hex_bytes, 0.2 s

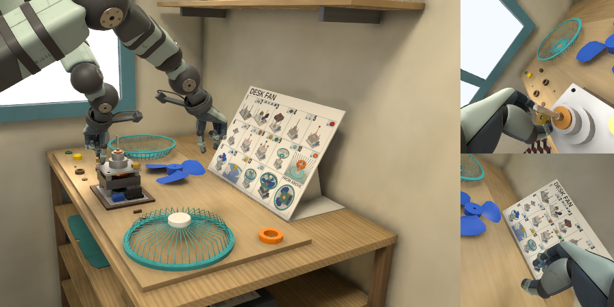R -39 306 1034, 0 100 0, 67 0 74, 17, tips 12 19 104, 13 60 106, 5 37 62, -9 34 55. L -330 365 1098, 0 100 -1, 53 -1 -85, 13, tips 13 -21 104, 13 -57 105, 5 -36 61, -8 -34 55. Base. Camera 469, 1 30 96, 100 -4 0

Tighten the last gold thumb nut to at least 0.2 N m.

800800800800800800CB48008008008008008008008008008008008008077FE7FE8007FAA74D7A8008008008007E4802800800800800800800800800800
